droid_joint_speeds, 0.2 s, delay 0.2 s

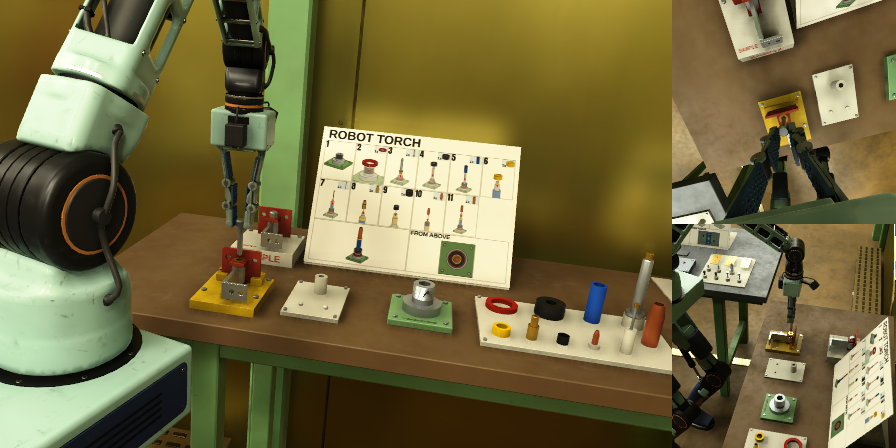R joints 4 29 22 98 -13 55 7, 519 110 148, 0 0 -100, 26 -96 0, 17. Torso joints 323. Camera -369 -448 472, 88 37 -30, 41 -91 9

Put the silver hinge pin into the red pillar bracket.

[-0.01, 0.04, -0.01, 0.02, -0.02, -0.05, 0.01, 0.94, 0.000]
